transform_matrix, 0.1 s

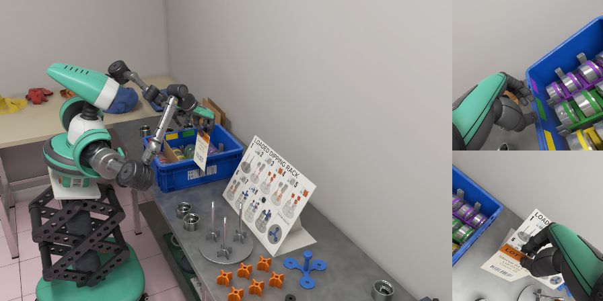R 464 -379 323, 0 -2 -100, 100 1 0, 0, tips 15 40 124, 24 51 126, 6 52 126, -10 43 56, -22 42 51. L 520 5 192, 20 2 -98, -98 -3 -20, 18, tips 15 -30 125, 23 -63 126, 6 -63 125, -10 -40 66, -22 -39 60. Base. Camera -106 -1726 1059, 39 78 -49, 90 -44 1
right matrix: -0.013 1.000 0.003 0.464 1.000 0.013 -0.020 -0.379 -0.020 0.002 -1.000 0.323; gripper: 0.000; thumb: 0.015 0.040 0.124; index: 0.024 0.051 0.126; middle: 0.006 0.052 0.126; ring: -0.010 0.043 0.056; little: -0.022 0.042 0.051
left matrix: 0.034 -0.978 0.204 0.520 -0.999 -0.031 0.021 0.005 -0.014 -0.205 -0.979 0.192; gripper: 0.018; thumb: 0.015 -0.030 0.125; index: 0.023 -0.063 0.126; middle: 0.006 -0.063 0.125; ring: -0.010 -0.040 0.066; little: -0.022 -0.039 0.060
base: 0.000 0.000 0.000

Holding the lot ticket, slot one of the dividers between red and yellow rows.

right matrix: -0.013 1.000 0.003 0.464 1.000 0.013 -0.020 -0.379 -0.020 0.003 -1.000 0.324; thumb: 0.017 0.059 0.117; index: 0.021 0.042 0.122; middle: 0.005 0.045 0.122; little: -0.021 0.041 0.052
left matrix: 0.026 -0.973 0.229 0.562 -1.000 -0.023 0.013 0.053 -0.007 -0.229 -0.973 0.186; ring: -0.010 -0.040 0.065; little: -0.021 -0.039 0.059
